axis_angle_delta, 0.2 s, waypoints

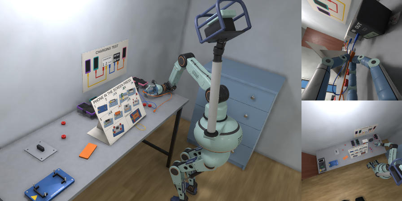R 537 -26 49, 45 89 -7, -12 -1 -99, 4, tips 0 -12 147, 5 6 144, -7 7 145. Base. Camera -390 1551 1072, 41 -75 -51, -84 -54 11

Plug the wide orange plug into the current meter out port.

gripper: 0.0; thumb: 0.0 1.4 -0.7; index: -1.0 -0.9 -0.7; middle: 1.3 -1.0 -0.9
base: 0.0 0.0 0.0
